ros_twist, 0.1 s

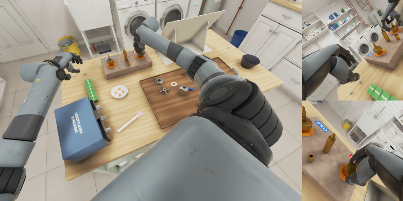R 701 -455 89, -2 -1 -100, 100 -9 -2, 42, tips 16 16 124, 26 75 125, 6 75 125, -13 40 62. L 744 -79 148, 33 -33 -88, -62 63 -47, 32, tips 17 -23 124, 26 -71 125, 6 -71 124, -15 -71 121. Base. Head -40 57. Camera 104 -46 589, 42 -36 -83, -65 -76 0

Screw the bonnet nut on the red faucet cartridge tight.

right_twist: {linear: {x: 0.005, y: 0.005, z: 0.003}, angular: {x: -0.02, y: 0.04, z: 1.13}}
right_gripper: {position: 0.035}
right_thumb: {thumb_x: 0.006, thumb_y: 0.046, thumb_z: 0.000}
right_index: {index_x: 0.000, index_y: -0.035, index_z: 0.000}
right_middle: {middle_x: 0.000, middle_y: -0.040, middle_z: 0.000}
right_ring: {ring_x: 0.000, ring_y: 0.000, ring_z: 0.000}
left_twist: {linear: {x: 0.000, y: 0.000, z: 0.000}, angular: {x: 0.00, y: 0.00, z: 0.00}}
left_gripper: {position: 0.032}
left_thumb: {thumb_x: 0.000, thumb_y: 0.000, thumb_z: 0.000}
left_index: {index_x: 0.000, index_y: 0.000, index_z: 0.000}
left_middle: {middle_x: 0.000, middle_y: 0.000, middle_z: 0.000}
left_ring: {ring_x: 0.000, ring_y: 0.000, ring_z: 0.000}
cmd_vel: {linear: {x: 0.000, y: 0.000}, angular: {z: 0.00}}
head: {pan: 0.00, tilt: 0.00}
